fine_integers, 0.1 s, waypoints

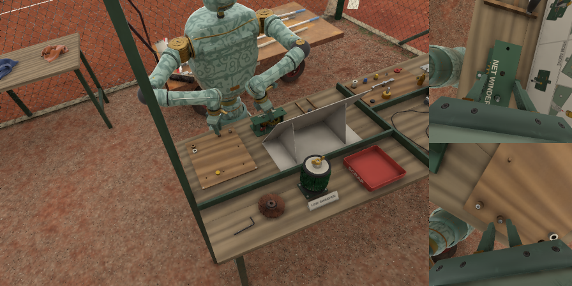R 402 -215 47, 1 0 -100, 73 -69 0, 24. L 461 40 75, 1 31 -95, 100 -5 -1, 55. Base. Camera 1354 -483 1025, -66 16 -73, 39 91 -15
40155,-21484,4673,28841,12393,70,2445,46088,4040,7489,-21072,-19970,-3286,5541,0,0,0

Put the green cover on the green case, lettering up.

40132,-21479,4746,28855,12508,180,2445,46149,4026,7236,-21069,-19972,-3294,4486,-21,-45,-2
